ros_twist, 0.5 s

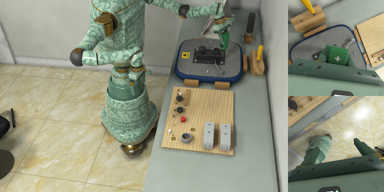R 359 -407 202, -1 0 -100, 0 -100 0, 110. L 674 167 232, 38 -12 -92, -36 -93 -2, 42. Base. Camera 1085 -1614 1367, -38 65 -66, 89 45 -6

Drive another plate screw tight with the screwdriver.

right_twist: {linear: {x: 0.000, y: 0.000, z: 0.000}, angular: {x: 0.00, y: 0.00, z: 0.00}}
right_gripper: {position: 0.110}
left_twist: {linear: {x: -0.001, y: 0.000, z: 0.025}, angular: {x: 0.00, y: 0.00, z: 0.00}}
left_gripper: {position: 0.001}
cmd_vel: {linear: {x: 0.000, y: 0.000}, angular: {z: 0.000}}
